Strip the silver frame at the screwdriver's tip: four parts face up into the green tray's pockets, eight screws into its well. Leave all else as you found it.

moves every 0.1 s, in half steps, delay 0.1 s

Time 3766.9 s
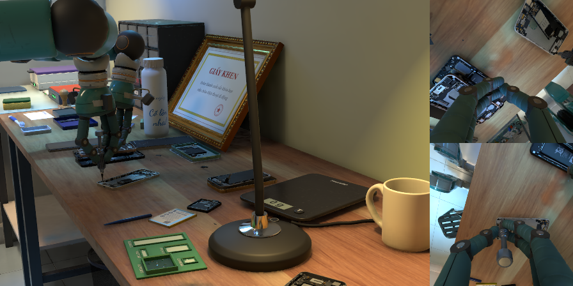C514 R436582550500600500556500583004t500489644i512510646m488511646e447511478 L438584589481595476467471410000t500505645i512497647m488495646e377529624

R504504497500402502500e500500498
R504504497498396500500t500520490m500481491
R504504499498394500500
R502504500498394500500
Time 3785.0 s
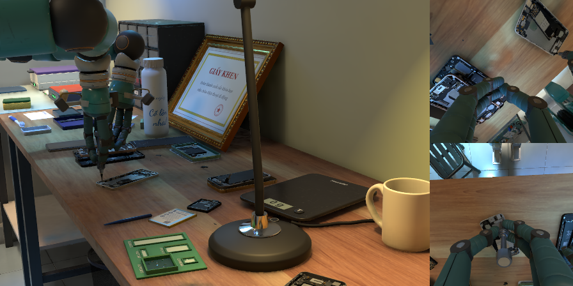C514 R437583550500600500438500578004t500489645i512510646m488511646e447509477 L438584589481595476467471410000t500505645i512497647m488495646e377529624

R502504502498402500500e500502502
R502504500500438500500
R500504500500476500500
hold
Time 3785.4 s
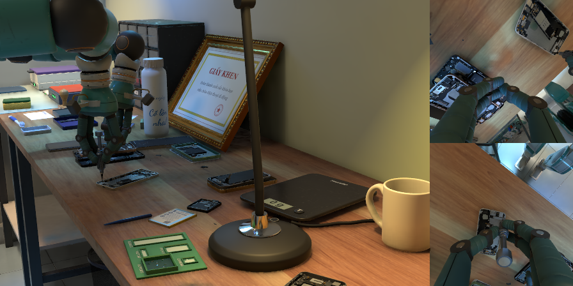C514 R437583550500600500409500542004t500489645i512510646m488511646e447510478 L438584589481595476467471410000t500505645i512497647m488495646e377529624

hold
hold
R500500498
R500496498
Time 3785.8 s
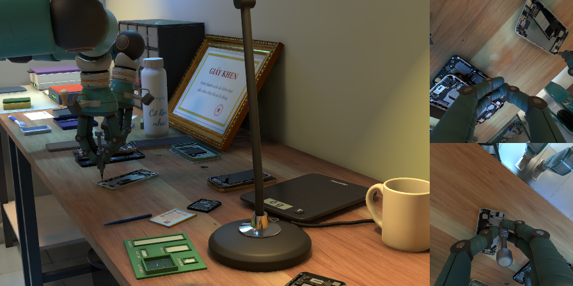C514 R437583550500600500409500542004t500489645i512510646m488511646e447510478 L438584589481595476467471410000t500505645i512497647m488495646e377529624

R500496500
hold
R498498500
hold
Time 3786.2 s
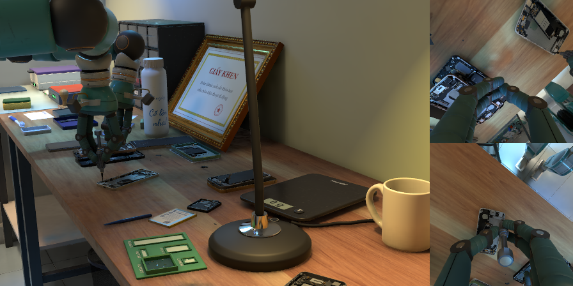C514 R437582550500600500409500542004t500489645i512510646m488511646e447509478 L438584589481595476467471410000t500505645i512497647m488495646e377529624

R500502500
R500504500
hold
R500504500
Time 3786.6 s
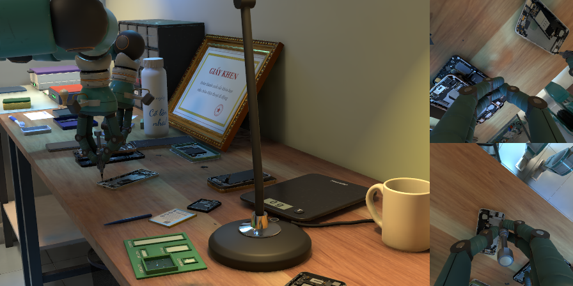C514 R437582550500600500409500542004t500489645i512510646m488511646e447509478 L438584589481595476467471410000t500505645i512497647m488495646e377529624

R500504500
R500504498
hold
R500504500
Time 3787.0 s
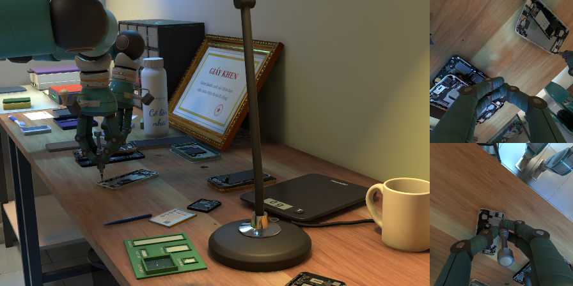C514 R437583550500600500409500542004t500489645i512510646m488511646e447510478 L438584589481595476467471410000t500505645i512497647m488495646e377529624

hold
hold
hold
hold
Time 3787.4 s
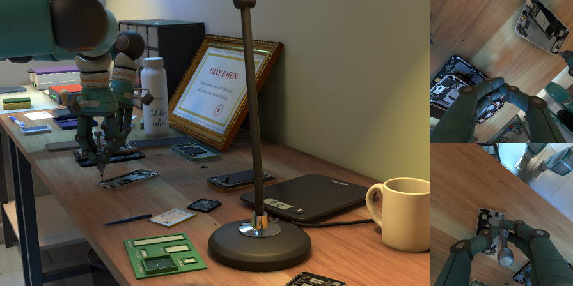C514 R437583550500600500409500542004t500489645i512510646m488511646e447510478 L438584589481595476467471410000t500505645i512497647m488495646e377529624

hold
hold
R500500498
R500496498
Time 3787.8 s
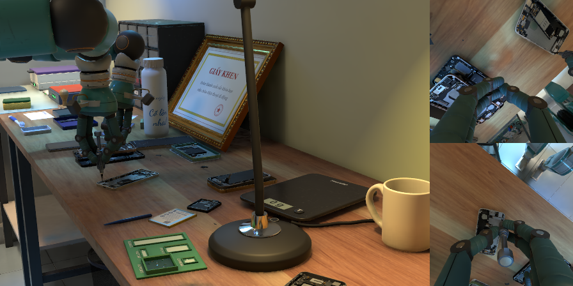C514 R437582550500600500409500542004t500489645i512510646m488511646e447510478 L438584589481595476467471410000t500505645i512497647m488495646e377529624

R500496500
hold
R500498500
R500500498
hold
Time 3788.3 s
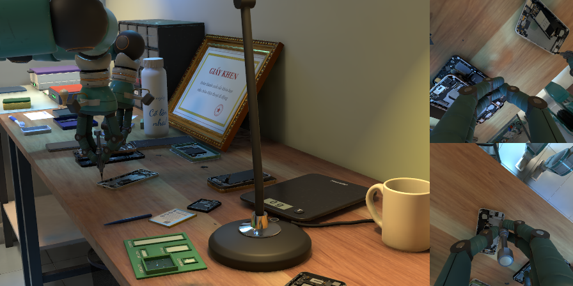C514 R437582550500600500409500542004t500489645i512510646m488511646e447509478 L438584589481595476467471410000t500505645i512497647m488495646e377529624

R502504498
R502504500
R500504500
R498504500
